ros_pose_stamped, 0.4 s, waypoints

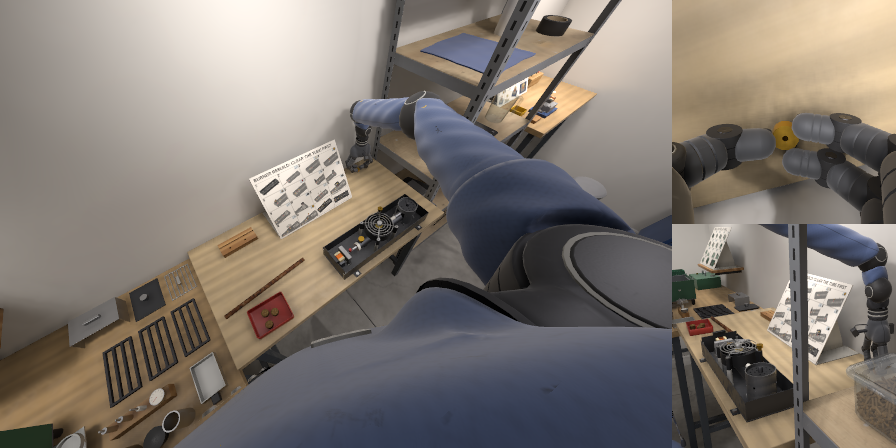R 974 -549 856, 5 -1 -100, 15 99 0, 8, tips 0 -18 158, 15 15 159, -15 10 159. Base. Head -24 55. Camera 126 -37 1724, 52 -23 -82, -41 -91 0
pose: {position: {x: 0.9745, y: -0.5487, z: 0.8556}, orientation: {x: 0.074, y: 0.997, z: -0.002, w: 0.025}}
gripper: {position: 0.0082}
thumb: {thumb_x: 0.0000, thumb_y: -0.0181, thumb_z: 0.1576}
index: {index_x: 0.0152, index_y: 0.0153, index_z: 0.1594}
middle: {middle_x: -0.0152, middle_y: 0.0101, middle_z: 0.1593}
base: {forward: 0.0000, left: 0.0000, turn_left: 0.000}
head: {pan: -0.417, tilt: 0.957}

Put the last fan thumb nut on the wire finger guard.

pose: {position: {x: 0.9727, y: -0.5479, z: 0.8545}, orientation: {x: 0.074, y: 0.997, z: -0.002, w: 0.025}}
gripper: {position: 0.0000}
thumb: {thumb_x: 0.0000, thumb_y: -0.0152, thumb_z: 0.1568}
index: {index_x: 0.0152, index_y: 0.0123, index_z: 0.1584}
middle: {middle_x: -0.0152, middle_y: 0.0081, middle_z: 0.1584}
